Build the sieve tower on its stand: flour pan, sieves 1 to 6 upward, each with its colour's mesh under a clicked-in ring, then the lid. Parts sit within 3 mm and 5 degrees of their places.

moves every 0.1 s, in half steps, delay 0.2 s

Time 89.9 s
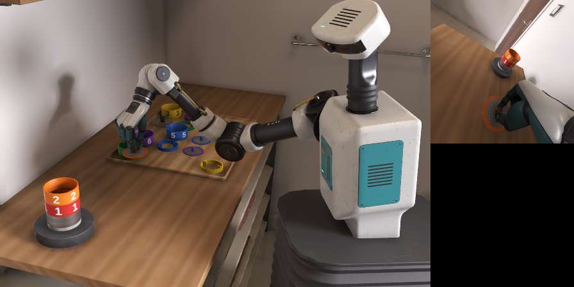C525 R448652565500600499442499418001t515534624i516555626m507545563r490542556l478542551e525649576

R449472407500506502500
R449474407500506502500
R451474407500504502500
R449474407500504502500
R449476407500504500500
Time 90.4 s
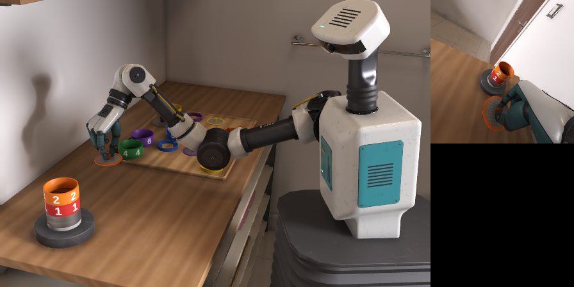C525 R431646538500600498438498421001t515534624i516555626m507545563r490542556l478542551e508641546

R449476405500506502500
R449480405500506502500
R451486409500504502500
R461492427500504502500
R472498448
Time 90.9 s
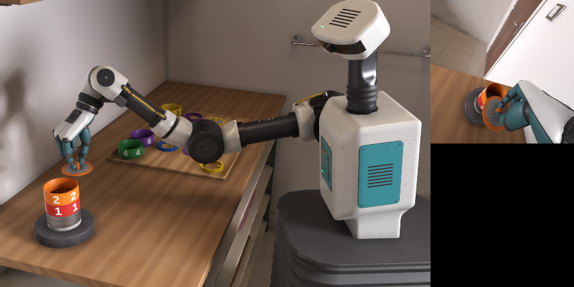C525 R416641513500600498435498424001t515534624i516555626m507545563r490542556l478542551e502624527

R484504470498502502500
R494506485
R501508494
R502504496
R502500498
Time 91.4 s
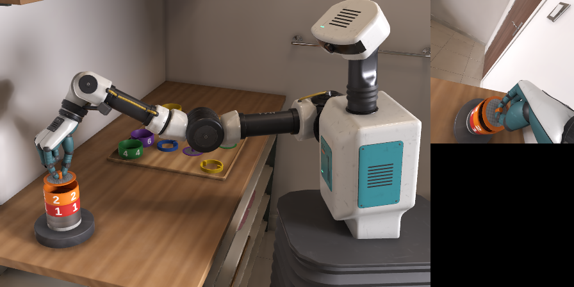C525 R412643505500600497434498425001t515534624i516555626m507545563r490542556l478542551e502618523

R504498498
R504498498
hold
hold
hold
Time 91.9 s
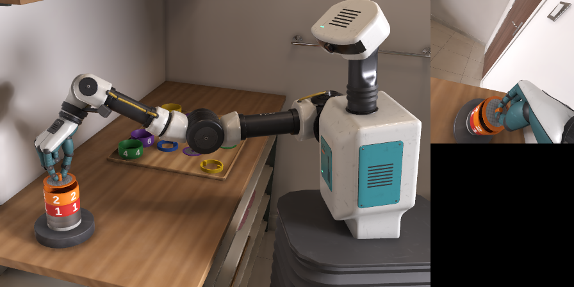C525 R411643505499600497434497425001t515534624i516555626m507545563r490542556l478542551e502618523

hold
hold
R506496499
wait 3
R504506498502500500500t503514496i502486495r500501499
R504516498504500500500
R504518498504500500500
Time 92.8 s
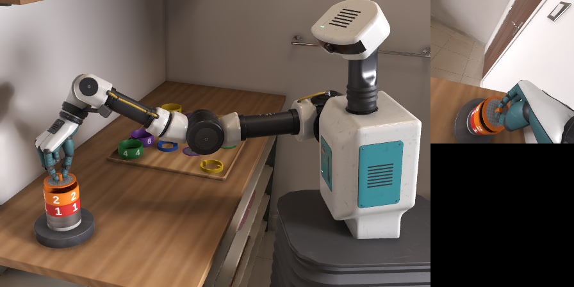C525 R412643505499600497434497425001t515534624i516555626m507545563r490542556l478542551e502619523

R504512498
R504514498
R504520498
R504524498
R504524498
